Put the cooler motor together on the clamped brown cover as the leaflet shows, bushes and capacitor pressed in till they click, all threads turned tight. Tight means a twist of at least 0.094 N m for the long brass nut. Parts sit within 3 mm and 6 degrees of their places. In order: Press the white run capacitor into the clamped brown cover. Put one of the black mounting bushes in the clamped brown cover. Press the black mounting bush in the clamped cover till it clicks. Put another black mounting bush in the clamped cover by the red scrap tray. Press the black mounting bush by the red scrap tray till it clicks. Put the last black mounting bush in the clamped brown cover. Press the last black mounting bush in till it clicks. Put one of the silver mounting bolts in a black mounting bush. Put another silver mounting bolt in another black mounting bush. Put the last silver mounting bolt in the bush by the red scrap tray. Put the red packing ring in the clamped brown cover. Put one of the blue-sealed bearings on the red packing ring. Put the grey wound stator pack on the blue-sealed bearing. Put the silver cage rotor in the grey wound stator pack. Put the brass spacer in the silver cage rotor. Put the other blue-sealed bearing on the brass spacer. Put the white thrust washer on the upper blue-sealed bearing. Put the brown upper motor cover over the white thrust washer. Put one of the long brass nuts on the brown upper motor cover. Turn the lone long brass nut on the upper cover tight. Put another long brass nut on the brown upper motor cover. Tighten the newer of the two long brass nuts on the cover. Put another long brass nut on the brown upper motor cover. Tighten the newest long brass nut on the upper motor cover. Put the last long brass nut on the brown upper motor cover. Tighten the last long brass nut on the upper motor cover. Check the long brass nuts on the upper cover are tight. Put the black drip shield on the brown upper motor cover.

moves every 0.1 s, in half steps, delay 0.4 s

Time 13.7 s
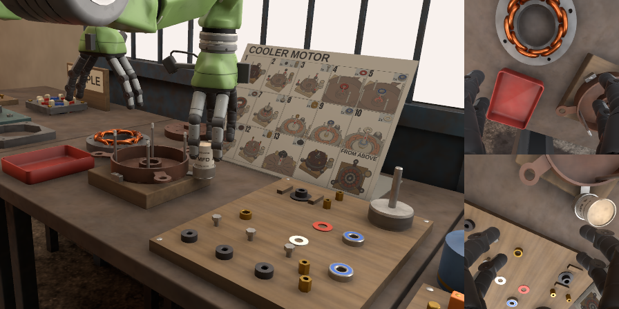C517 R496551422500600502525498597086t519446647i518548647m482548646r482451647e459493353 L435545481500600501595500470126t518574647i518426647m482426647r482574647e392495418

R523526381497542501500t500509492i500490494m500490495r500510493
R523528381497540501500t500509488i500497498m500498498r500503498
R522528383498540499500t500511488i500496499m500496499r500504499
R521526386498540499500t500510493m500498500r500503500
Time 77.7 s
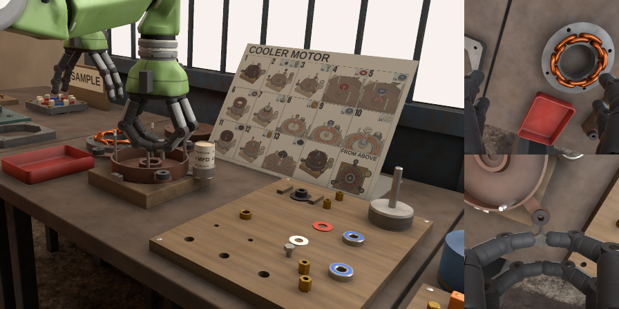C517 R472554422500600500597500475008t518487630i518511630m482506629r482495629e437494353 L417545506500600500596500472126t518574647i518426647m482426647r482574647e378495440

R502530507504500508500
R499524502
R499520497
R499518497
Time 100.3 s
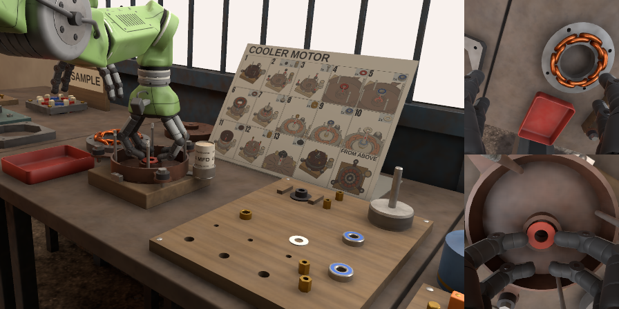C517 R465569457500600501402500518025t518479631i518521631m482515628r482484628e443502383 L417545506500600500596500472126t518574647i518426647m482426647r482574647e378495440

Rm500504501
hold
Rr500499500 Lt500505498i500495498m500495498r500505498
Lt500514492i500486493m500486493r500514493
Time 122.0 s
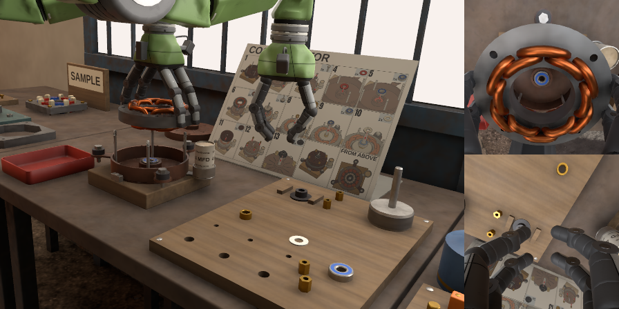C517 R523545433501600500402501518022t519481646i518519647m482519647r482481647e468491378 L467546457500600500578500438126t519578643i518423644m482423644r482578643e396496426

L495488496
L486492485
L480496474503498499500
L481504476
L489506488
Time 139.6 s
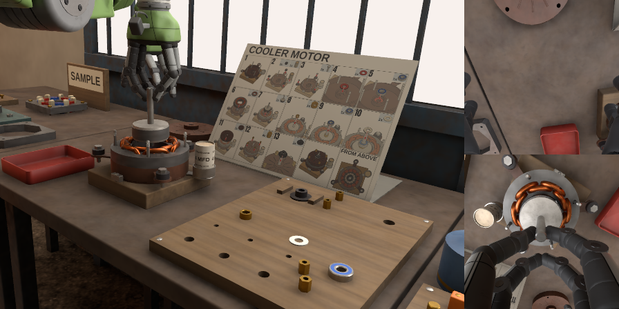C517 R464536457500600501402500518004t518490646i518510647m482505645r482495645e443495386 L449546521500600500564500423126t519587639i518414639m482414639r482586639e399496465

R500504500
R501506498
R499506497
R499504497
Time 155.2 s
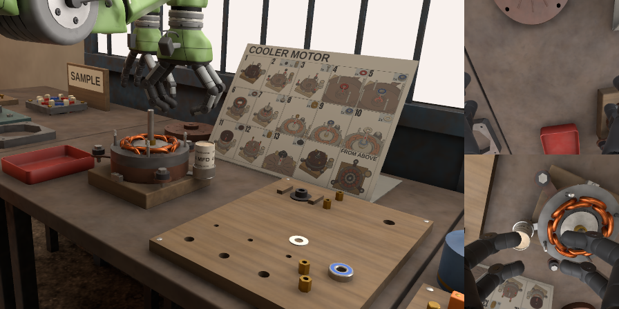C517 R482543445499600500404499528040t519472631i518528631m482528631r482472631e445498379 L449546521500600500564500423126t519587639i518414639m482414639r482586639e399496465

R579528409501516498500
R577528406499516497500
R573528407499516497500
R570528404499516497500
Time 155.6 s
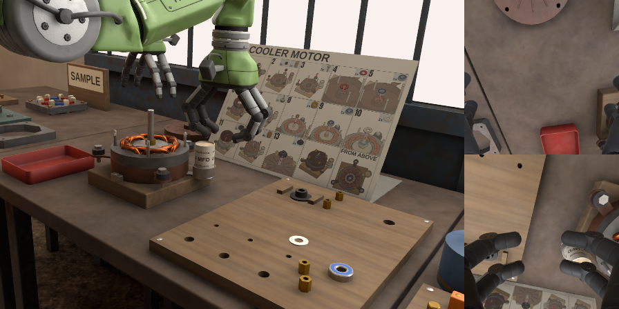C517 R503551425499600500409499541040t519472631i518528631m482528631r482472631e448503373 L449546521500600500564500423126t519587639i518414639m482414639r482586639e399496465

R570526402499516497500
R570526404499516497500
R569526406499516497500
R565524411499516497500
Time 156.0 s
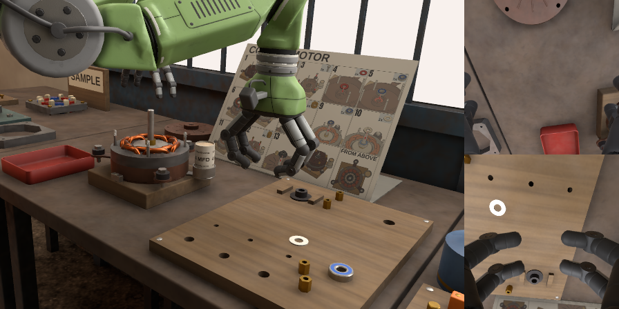C517 R518556408499600500413499550040t519472631i518528631m482528631r482472631e451505371 L449546521500600500564500423126t519587639i518414639m482414639r482586639e399496465

R553518427499512497500
R537510449499508497500
R517504474
hold
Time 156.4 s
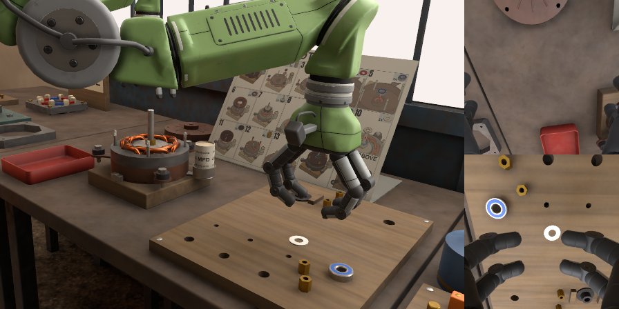C517 R533562387499600501420499560040t518472631i518528631m482528631r482472631e459507369 L449546521500600500564500423126t519587639i518414639m482414639r482586639e399496465

R498498499
hold
hold
hold
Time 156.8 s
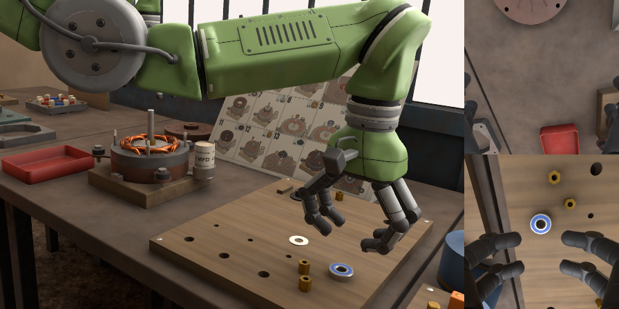C517 R541565376499600501424499565040t519472631i518528631m482528631r482472631e465507367 L450546521500600500564500423126t519587639i518414639m482414639r482586639e399496464

R499498502
hold
hold
hold
R498514499
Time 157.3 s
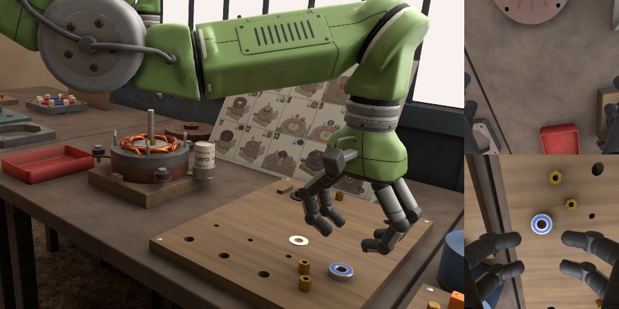C517 R541565376500600500424500565040t519472631i518528631m482528631r482472631e465508367 L449546521500600500564500423126t519587639i518414639m482414639r482586639e399496464

R498532499
R498542499
R498544499
R498538499
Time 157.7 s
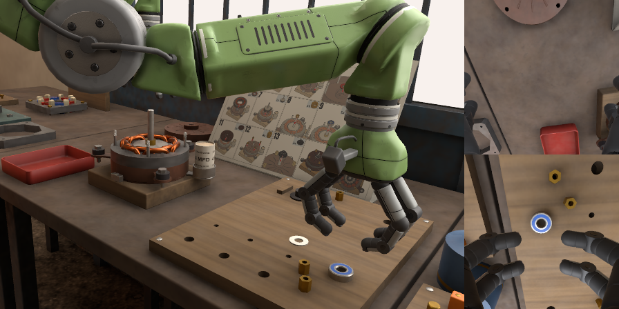C517 R541566376500600500424500565040t519472631i518528631m482528631r482472631e465508367 L449546521500600500564500423126t519587639i518414639m482414639r482586639e399496464

R498530499
R498516499
hold
R498502499
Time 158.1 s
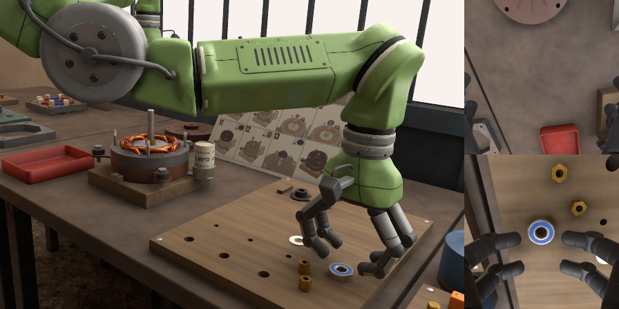C517 R541574376500600500424500565040t519472631i518528631m482528631r482472631e465510367 L449546521500600500564500423126t519587639i518414639m482414639r482586639e399496464

hold
Rt500505500i500497500m500498500r500502500
R496502499t500511500i500492500m500492500r500508500
Rt500513500i500488500m500488500r500512500
R496500499i500488500m500488500r500512500
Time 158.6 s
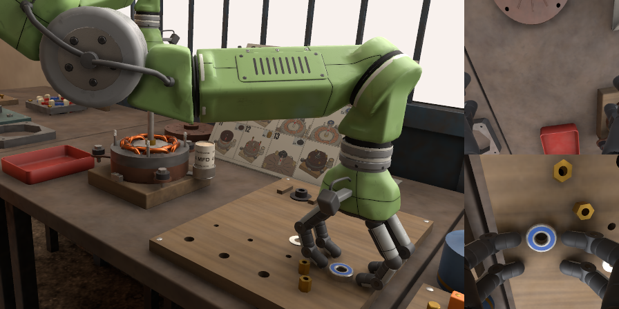C517 R541577376500600500424500565040t518472631i518528630m482528630r482472630e465511367 L449546521500600500564500423126t519587639i518414639m482414639r482586639e399496465

Rt500496499i500498499m500500499r500500499
Rt500498497i500494496m500500498r500500498
Rt500502496i500491495m500497497r500503497
R499498497t500505497i500491496m500494497r500506497
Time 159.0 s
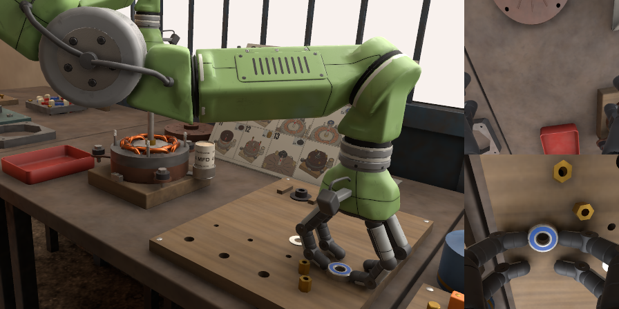C517 R541577376500600500424500565027t519481632i518523632m482517630r482483630e465511367 L449546521500600500564500423126t519587639i518414639m482414639r482586639e399496465

Rt500509497i500489496m500492497r500508497
R498498499
R498500499r500504499
R498502499i500488496m500498500r500502500
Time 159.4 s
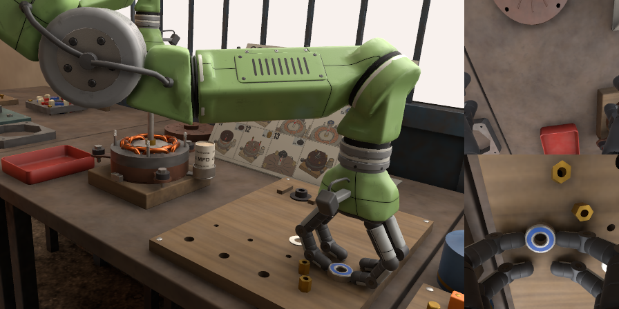C517 R541577376500600500424500565027t519478630i518521629m482516628r482484628e465511367 L449546521500600500564500423126t519587639i518414639m482414639r482586639e399496465

hold
hold
hold
R497490501
R494476504
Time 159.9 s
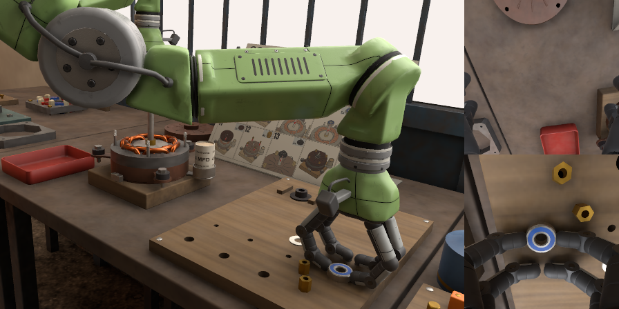C517 R541577376500600500424500565026t519479630i518521630m482509626r482491626e464511367 L449546521500600500564500423126t519587639i518414639m482414639r482586639e399496464

R484462522500504500500
R468456544500506500500
R450460565500508500500
R437466584500510500500
R430470590500512500500
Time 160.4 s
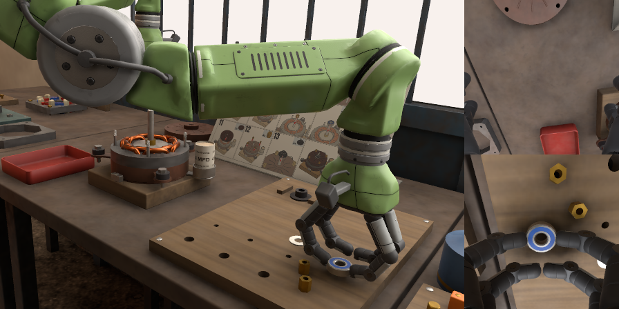C517 R540573378500600500425500566026t519479630i518521631m482509626r482491626e463510367 L450546521500600500564500423126t519587639i518414639m482414639r482586639e399496465

R430472590499512502500
R429470587501512503500
R428466585501512503500
R425464582501510503500
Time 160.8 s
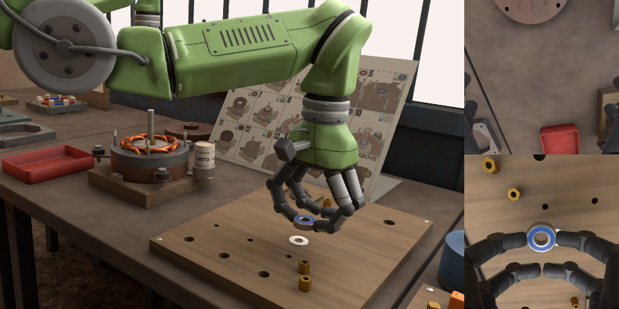C517 R528565394501600499430501571026t519479630i518521631m482509626r482491626e454508369 L449546521500600500564500423126t519587639i518414639m482414639r482586639e399496465

R422462583502510501500
R422462583502512501500
R423462581501512503500
R424460579501512503500
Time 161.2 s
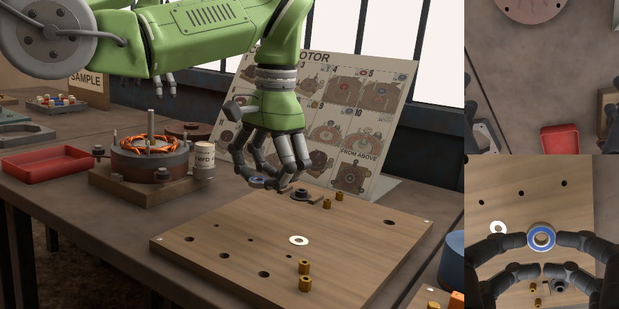C517 R515560411501600499435502576026t519479630i518521631m482509626r482491626e449506371 L449546521500600500564500423126t519587639i518414639m482414639r482586639e399496465

R424460579501512503500
R423460581501510503500e500476530
R422460579501510503500e502484537
R424460577501512503500e501482540
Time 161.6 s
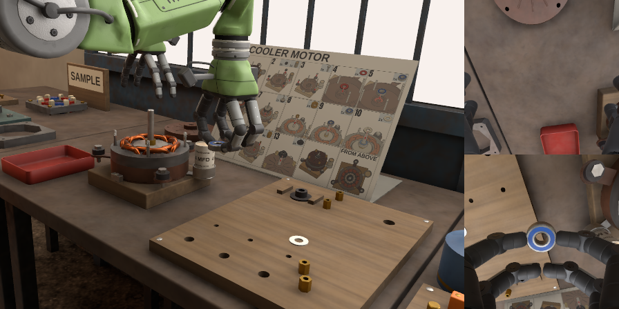C517 R498551428501600499442502581026t519479630i518521631m482509626r482491626e445501372 L449546521500600500564500423126t519587639i518414639m482414639r482586639e399496465

R428462572501510503500e500486542
R442470558502508501500e499488538
R457480538502506501500t500507497i500487494e499490527
R478488520
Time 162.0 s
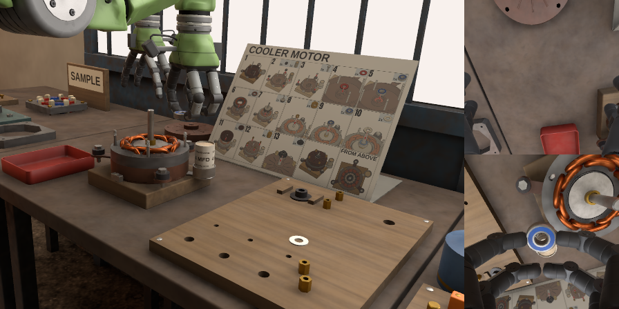C517 R482543445501600499449502586026t519479630i518521631m482509626r482491626e445496378 L449546521500600500564500423126t519587639i518414639m482414639r482586639e399495465

R492496504
hold
hold
hold
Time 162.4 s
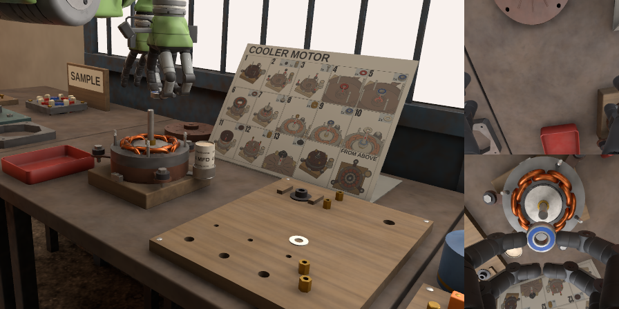C517 R471538457501600499454501589026t519479630i518521631m482509626r482491626e445493386 L449546522500600500564500423126t519587639i518414639m482414639r482586639e399495464

hold
R488516492501500503500
R480532485
R486532486
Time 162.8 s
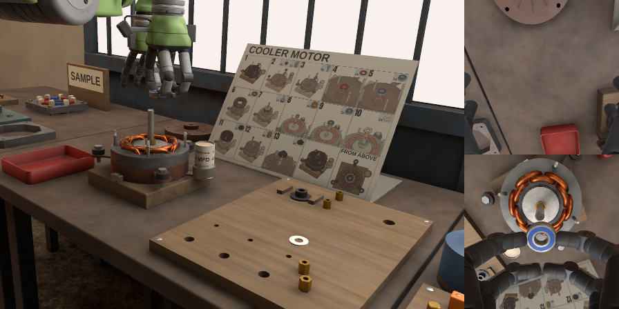C517 R471538457501600500454501589026t519479630i518521631m482509626r482491626e445493386 L449546521500600500564500423126t519587639i518414639m482414639r482586639e399495464

R494524494
R497520497
R499522497
R499526497
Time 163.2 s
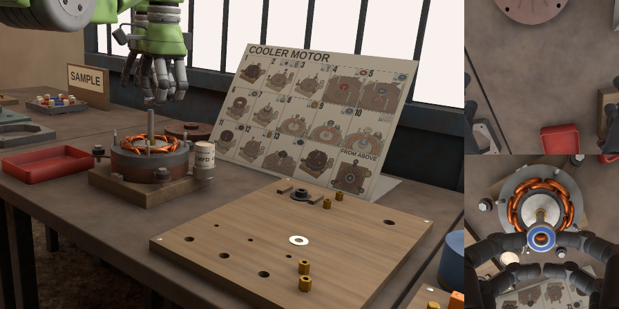C517 R468542455499600500454500589026t519479630i518521631m482509626r482491626e444495384 L449546522500600500564500423126t519587639i518414639m482414639r482586639e399495464

R499532497
R499534497
R499532497
R501532498
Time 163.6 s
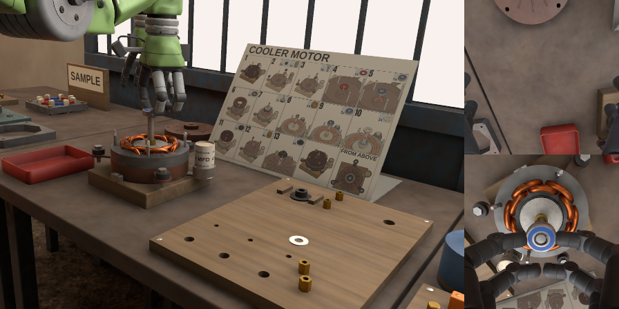C517 R468547455499600500454500589026t519479630i518521631m482509626r482491626e443497383 L449546521500600500564500423126t519587639i518414639m482414639r482586639e399495464

R501530498
R499518497
hold
hold
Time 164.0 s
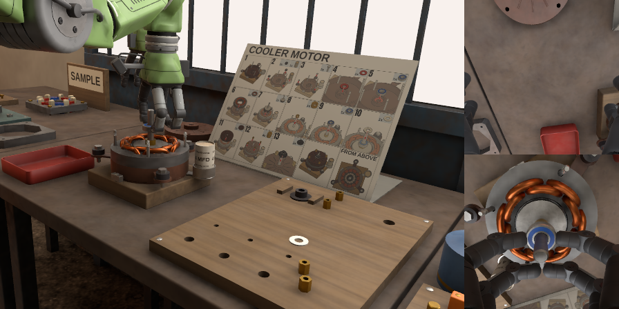C517 R468555455499600500454500589026t519479630i518521631m482509626r482491626e443500383 L449546521500600500564500423126t519587639i518414639m482414639r482586639e399495464

hold
hold
hold
hold
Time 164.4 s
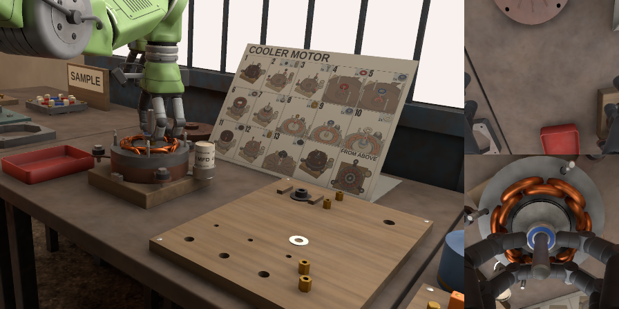C517 R468558455499600500454500589026t519479630i518521630m482509626r482491626e443502382 L449546521500600500564500423126t519587639i518414639m482414639r482586639e399495464

hold
Rt500503499i500493497
R499498497t500499500i500499500
Ri500501500m500501500r500499500
Rt500499499i500502500m500502500r500498500
Rt500499499i500502499m500503500r500497500
Rt500498499i500502499m500504500r500496500
R499498497t500493500i500508500m500513502r500487502
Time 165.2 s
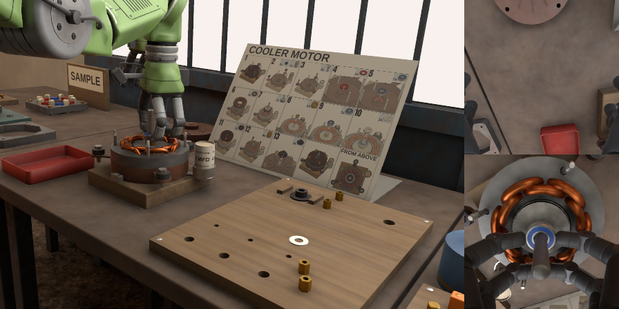C517 R468558455499600500454500589028t519477631i518522631m482509626r482491626e443502382 L449546521500600500564500423126t519587639i518414639m482414639r482586639e399495464

Rt500495500i500507500m500515503r500485503
Rt500497501i500504500m500512503r500488503
Ri500499500m500507502r500493502
Rt500501500m500504502r500496502
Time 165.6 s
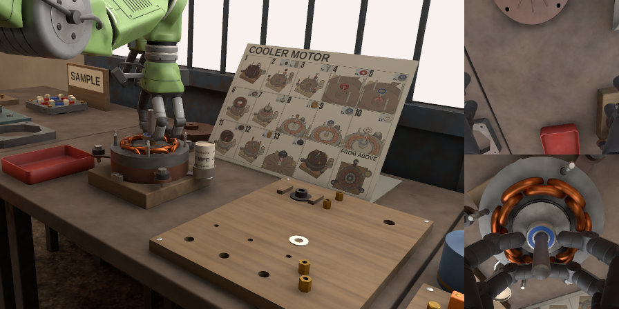C517 R468558455499600500454500589035t519474630i518526630m482515627r482485627e443502382 L449546521500600500564500423126t519587639i518414639m482414639r482586639e399495464

hold
R499496497t500498500i500498500m500498501r500502501 L500498500500494500500t499502498i500497498m500497498r500503498
R499476497t500503500i500496500m500496500r500504500 L509502510500462500500t499503497i500496497m500496497r500504497
R501452498t500504499i500497499m500497499r500503499 L521508520500428500500t500503498
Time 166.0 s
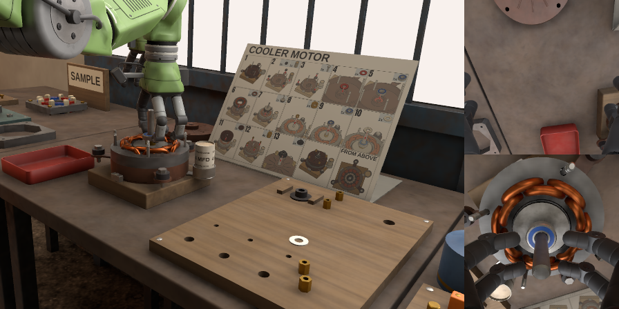C517 R468558455499600500454500589041t519471631i518529630m482527630r482473630e443502382 L449546521500600500564500423126t519587639i518414639m482414639r482586639e399495464

R501438498t500509497i500490496m500491496r500509496 L524510528500410500500r500502499
R503432497t500501500i500499500m500499500r500501500 L525510530502404501500
R514434484t500503499i500494498m500493498r500507498 L525508530503402499500
R533446467t500498502i500503502m500503502r500497502e507486492 L526508528503404499500e512508515
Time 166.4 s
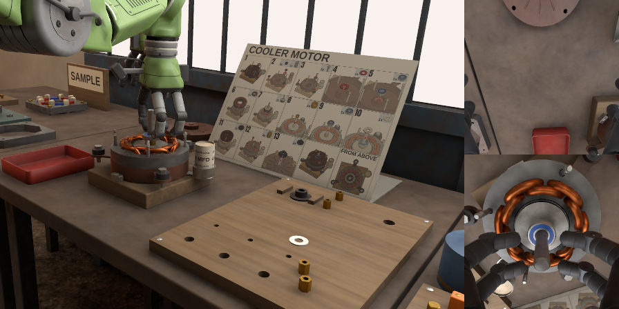C517 R468554455500600500454500589037t519473631i518526630m482525631r482475631e443501382 L451546523500600500578500437126t518589637i518411637m482411637r482589637e400496466

R558480444 L525508526503404499500
R579512426 L527508526500402500500
R586534418 L528506529501402498500
R588542418r500499500 L526508528503402499500
